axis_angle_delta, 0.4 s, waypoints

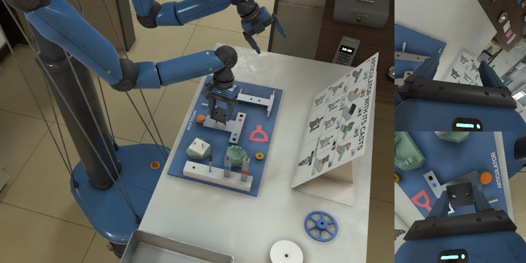R 457 53 71, 1 -18 -98, -99 12 -4, 56. L 540 322 203, 56 13 -82, 72 42 56, 94. Base. Camera 769 -832 1157, -26 56 -78, 92 39 -2

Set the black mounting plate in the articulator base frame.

right position: 0.5 -0.7 -1.0; rotation: -0.15 0.19 0.97 12.7; gripper: 4.6
left position: 0.0 0.0 0.0
base: 0.0 0.0 0.0
